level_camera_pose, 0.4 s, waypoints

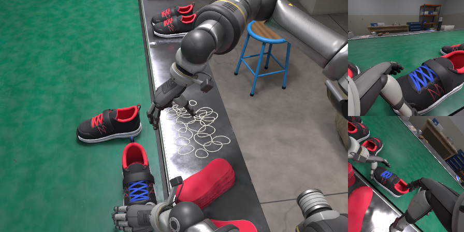R -1 578 588, 22 98 4, -96 22 -19, 81, tips 13 -10 103, 20 89 104, 5 90 105, -8 33 55, -18 33 50. L -88 753 442, -9 79 61, 99 0 14, 81, tips 12 22 97, 17 -100 98, 3 -100 99, -11 -101 96, -23 -97 78. Camera 788, 0 70 72, 100 0 0
R500644397522598504404522481081t500500500i500500500m500500500r500500500l500500500 L478688360491579561599500514081t500500500i500500500m500500500r500500500l500500500

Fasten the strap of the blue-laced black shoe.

R500645397 L482672357491579561599500514080i500501500m500501500
